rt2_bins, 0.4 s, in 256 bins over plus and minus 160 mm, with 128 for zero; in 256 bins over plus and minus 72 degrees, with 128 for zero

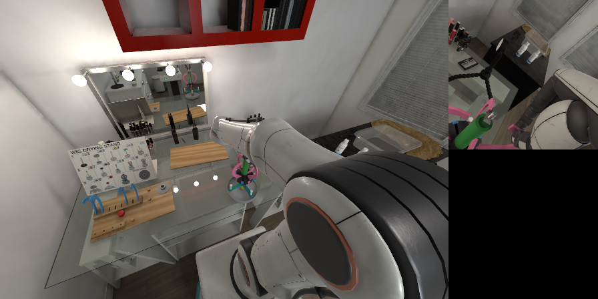R 413 -170 330, -7 -11 -99, 6 -99 11, 0, tips 21 55 176, 23 75 178, 9 64 89, -15 60 80, -31 59 73. Base. Camera 18 128 873, 68 -25 -69, -34 -94 0

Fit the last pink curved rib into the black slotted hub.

0 133 129 124 128 128 128 255 128 128 128 128 128 128 128 128 128 128 128 128 128 128 128 128 128 128
